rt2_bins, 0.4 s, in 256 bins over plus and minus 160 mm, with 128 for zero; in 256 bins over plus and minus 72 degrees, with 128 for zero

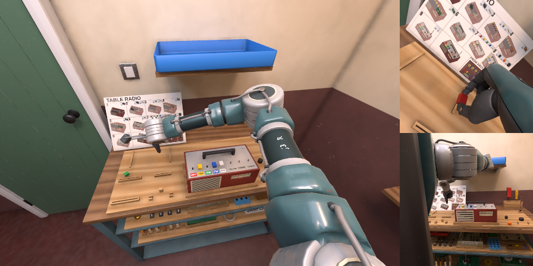R 634 -125 149, 7 -1 -100, 97 -23 7, 7, tips 15 31 124, 16 61 125, 7 45 63, -10 42 57, -22 41 51. Base. Head -31 40. Camera 128 -47 636, 66 -39 -64, -51 -86 0

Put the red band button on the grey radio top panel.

0 68 99 160 129 128 121 255 128 128 128 128 128 128 128 128 128 128 129 127 128 128 128 128 128 128 128 128
